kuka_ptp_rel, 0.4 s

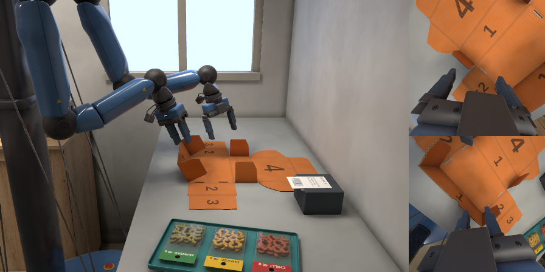R joints -34 -4 116 -10 -93 -29, 429 -24 133, 37 5 -93, 82 -49 30, 36. L joints -8 14 92 2 -90 -52, 575 138 108, 27 -7 -96, -84 -50 -20, 94. Torso joints 752. Base. Camera 493 -1216 568, 1 94 -33, 100 -1 0

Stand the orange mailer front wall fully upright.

R: PTP_REL {A1 -5.42, A2 2.24, A3 -5.13, A4 -1.61, A5 -2.19, A6 -21.16}
L: PTP_REL {A1 -0.08, A2 13.37, A3 -20.16, A4 -2.89, A5 0.08, A6 -26.29}
